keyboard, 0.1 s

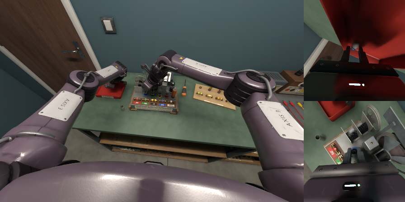R -42 492 469, -38 88 27, 58 0 82, 17. L -364 580 600, -66 68 32, -10 34 -94, 26. Base. Camera 609, 0 80 60, 100 0 0

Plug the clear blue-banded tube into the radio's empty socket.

R> f4 x17 L> z6
